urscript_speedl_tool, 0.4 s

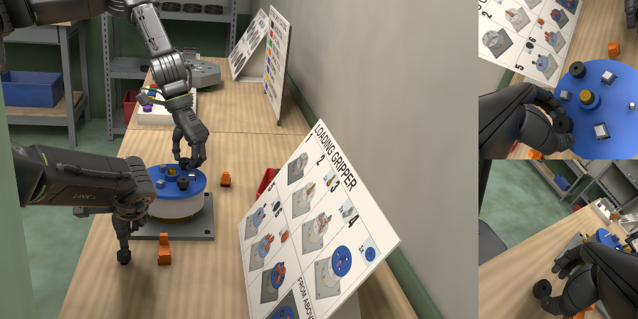R -181 536 738, 0 100 1, -24 -1 97, 34, tips 13 16 104, 20 63 105, 5 63 105, -9 34 56, -18 33 50. L -92 467 961, -16 98 11, -80 -19 56, 28, tips 14 -20 105, 21 -60 105, 5 -60 105, -8 -33 50, -18 -33 45. Base. Camera 1447, 3 43 90, 100 -7 0

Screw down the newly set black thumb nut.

speedl(in_tool([0.000, 0.000, 0.000, 0.00, 0.00, 0.00]), a=5) # right
rq_move(147) # right
set_thumb([0.000, 0.000, 0.000]) # right
set_index([0.000, 0.000, 0.000]) # right
set_middle([0.000, 0.000, 0.000]) # right
set_ring([0.000, 0.000, 0.000]) # right
set_little([0.000, 0.000, 0.000]) # right
speedl(in_tool([-0.002, -0.001, 0.002, 0.01, 0.39, -2.12]), a=5) # left
rq_move(188) # left
set_thumb([0.000, -0.016, -0.002]) # left
set_index([-0.003, 0.008, 0.000]) # left
set_middle([0.000, 0.008, -0.002]) # left
set_ring([-0.002, 0.000, 0.012]) # left
set_little([0.000, 0.000, 0.012]) # left
set_base([0.000, 0.000, 0.000])
